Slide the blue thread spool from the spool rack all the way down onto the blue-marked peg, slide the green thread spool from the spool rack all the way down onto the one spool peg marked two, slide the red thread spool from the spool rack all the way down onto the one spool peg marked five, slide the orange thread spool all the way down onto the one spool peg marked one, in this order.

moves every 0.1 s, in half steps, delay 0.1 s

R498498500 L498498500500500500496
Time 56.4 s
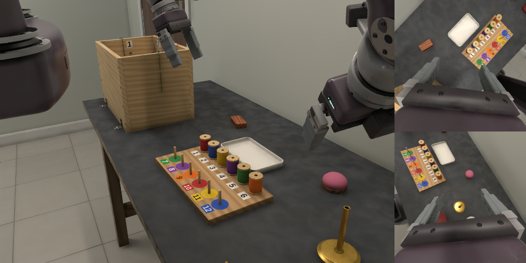C524 R551550360512573567596475510094e507450330 L494548475538590478448501415094e441440463

L500504494
L504514484499500498486
L514530468497502495500
L525544450496504493487
L529552439494504490500
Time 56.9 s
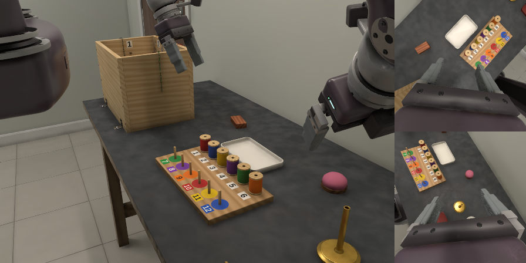C524 R551550360512573567596475510094e507451330 L497554468539589475447500415063e444445462

L532556436492504490487
L530558435492504490500
L530558437494504490495
L527562443495504488500
L526566447494502490500
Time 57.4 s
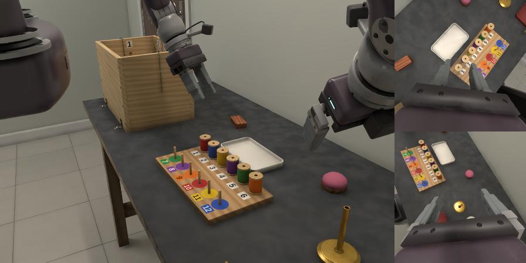C524 R551550360512573567596475510094e507451330 L506569453544584469444499417045e450457457

L522562452496502491500
L518556461496502493500
L511542472498500493500
L506526483499500496500
L502516492
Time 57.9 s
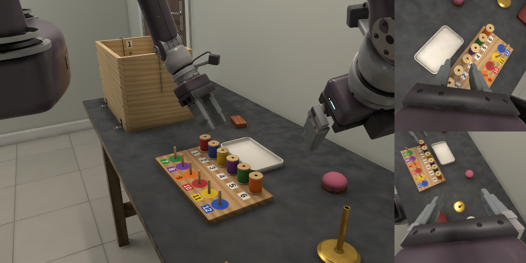C524 R551551360512573567596475510094e507450330 L511584442548580465442500418045e455475452

L500512498
L498510500
L498508501
L498504501
hold
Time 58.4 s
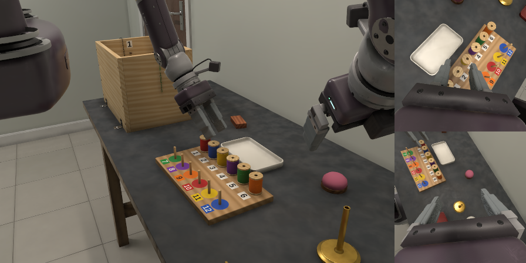C524 R551551360512573567596475510094e507451330 L511587442549580465442500418045e455478452

L498500501
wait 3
L498498500
hold
L496496499
L496496501
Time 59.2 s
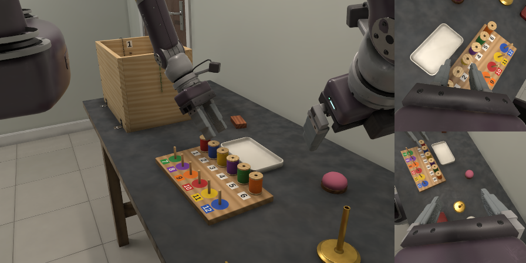C524 R551551360512573567596475510094e507451330 L511587442549580465442500418045e455478452

hold
hold
L498502500
L498516501
L498530501
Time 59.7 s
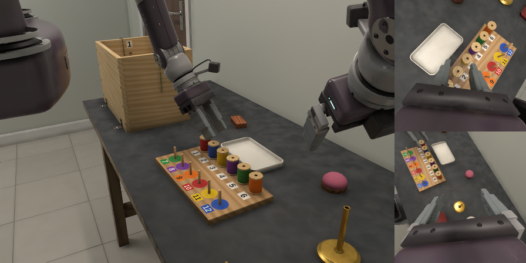C524 R551550360512573567596475510094e507451330 L511588442549580465442500418045e455478452

L498540501
L498540501
L498528501
L498514501
L498504501
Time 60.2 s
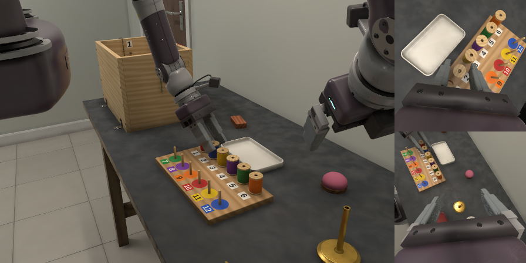C524 R551551360512573567596475510094e507451330 L511597442549580465442500419045e457487453

hold
hold
L498500500500500498460
L498500500500500500460
L496498501498500500469
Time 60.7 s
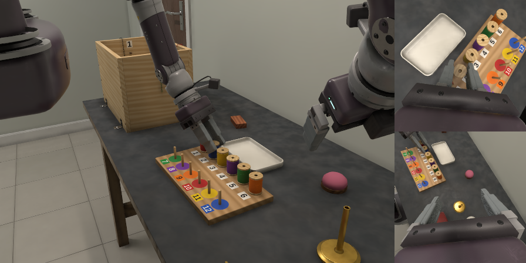C524 R551550360512573567596475510094e507451330 L511597442549580466442500418029e456488453

hold
L498496501500500500500
L498488500
L498476500
L498462500
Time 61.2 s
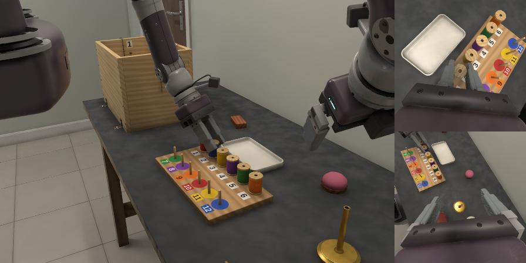C524 R551551360512573567596475510094e507451330 L511595442549580465442500418029e456486453

L498452501
L498450501
L499454498
L499468485
L499480471
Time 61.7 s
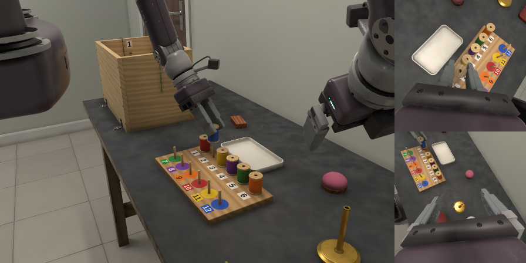C524 R551550360512573567596475510094e507451330 L511584441549580465442500418029e455475451

L499488444
L499492421
L497494411
L498496409
L500498409
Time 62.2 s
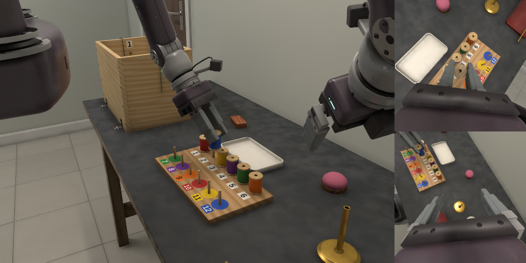C524 R551551360512573567596475510094e507451330 L511582423549580466442500418029e454474441

L497500411
L497500419
L497502427
L497504437e501508461
L496506448e504508466
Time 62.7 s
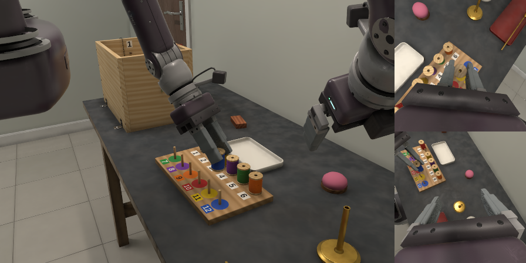C524 R551550360512573567596475510094e507451330 L511583401549580465442500418029e451475427

L498506458
L499506469
L499506479
L497508489
L497510495
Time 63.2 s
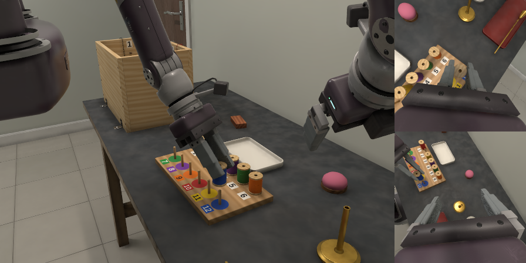C524 R551550360512573567596475510094e507451330 L511585392549580465442500418029e452478420

L498510500
hold
hold
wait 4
L498500500
L499506498
